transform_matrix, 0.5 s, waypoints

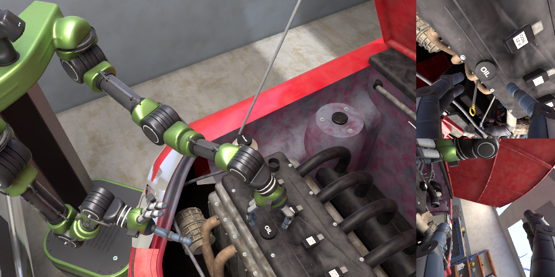R 605 -231 1048, 93 -1 37, -37 3 93, 126, tips 0 -75 146, 12 74 147, -12 74 147. L 819 -71 899, 5 -17 -98, 100 8 3, 74, tips 0 46 146, 12 -45 147, -12 -45 147. Camera 900 -605 1952, -26 57 -77, 94 34 -7
right matrix: 0.022 -0.374 0.927 0.605 1.000 0.026 -0.014 -0.231 -0.019 0.927 0.375 1.048; gripper: 0.126; thumb: 0.000 -0.075 0.146; index: 0.012 0.074 0.147; middle: -0.012 0.074 0.147
left matrix: -0.072 0.996 0.046 0.819 0.983 0.078 -0.167 -0.071 -0.170 0.033 -0.985 0.899; gripper: 0.074; thumb: 0.000 0.046 0.146; index: 0.012 -0.045 0.147; middle: -0.012 -0.045 0.147

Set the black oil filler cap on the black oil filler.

right matrix: 0.022 -0.374 0.927 0.605 1.000 0.026 -0.014 -0.231 -0.019 0.927 0.374 1.044
left matrix: -0.071 0.996 0.045 0.819 0.983 0.078 -0.167 -0.070 -0.169 0.033 -0.985 0.881; gripper: 0.066; thumb: 0.000 0.039 0.146; index: 0.012 -0.041 0.147; middle: -0.012 -0.041 0.147
